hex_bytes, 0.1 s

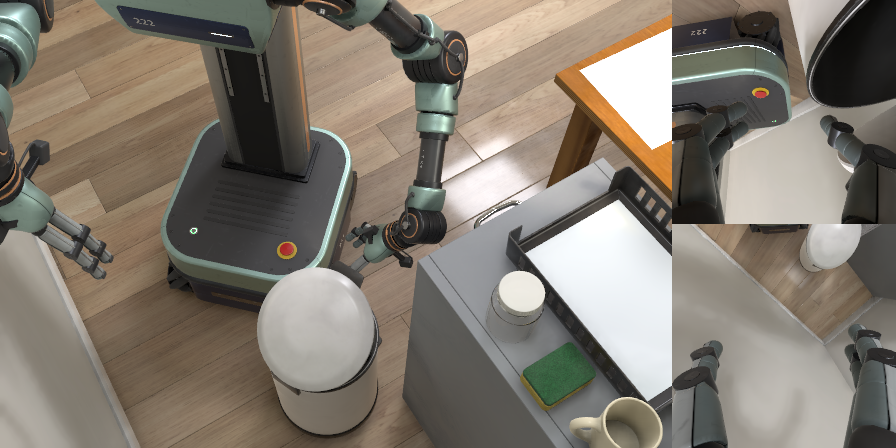R -394 850 472, 0 100 0, 97 0 -25, 126, tips 0 -75 146, 12 74 147, -12 74 147. L -30 1477 793, -63 76 14, -37 -14 -92, 76, tips 0 47 146, 12 -46 147, -12 -46 147. Camera 1890, -3 86 51, 100 4 0

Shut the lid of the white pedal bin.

8007FF80480080080000080080080080080080080080080089778789B80A7F87B3652800800800800800800800800800
